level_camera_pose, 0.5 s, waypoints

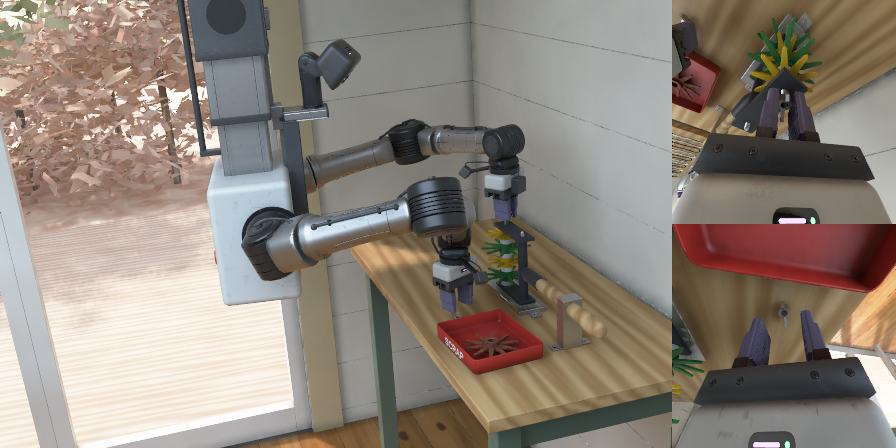R 199 820 1717, 0 100 0, -80 0 -60, 40. L 341 665 1855, 0 100 0, 69 0 72, 16. Base. Camera 868, -3 33 94, 100 10 0
R550705679500600500420500440040 L585666714500600500569500572016 B500500500

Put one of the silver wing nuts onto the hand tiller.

L585668714500600500579500561000
